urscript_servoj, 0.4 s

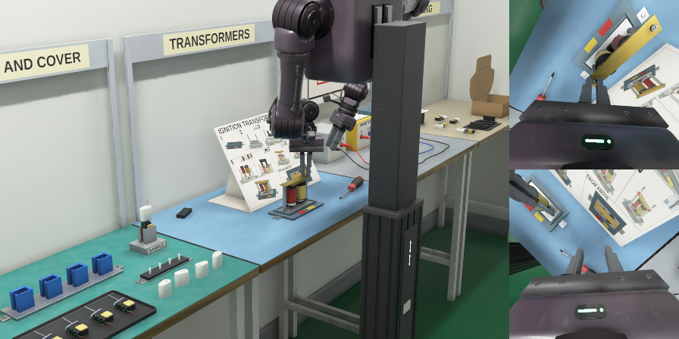R joints -38 97 -24 120 -9 -7 53, 286 -312 162, 27 33 -91, 77 -63 0, 40. L joints 10 -7 -54 78 -70 -86 -108, 266 -119 116, 1 0 -100, 78 62 1, 8. Torso joints 945. Base. Camera -913 1665 774, 59 -75 -29, -79 -61 -1
servoj([-0.6630, 1.6844, -0.4227, 2.0988, -0.1514, -0.1250, 0.9176]) # right
rq_move(163) # right
servoj([0.1748, -0.1150, -0.9353, 1.3572, -1.2189, -1.5006, -1.8846]) # left
rq_move(237) # left
set_torso([0.945])
set_base([0.000, 0.000, 0.0000])

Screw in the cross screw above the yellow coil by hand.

servoj([0.1727, -0.1143, -0.9319, 1.3590, -1.2231, -1.5007, -2.2563]) # left
rq_move(202) # left
set_base([0.000, 0.000, 0.0001])
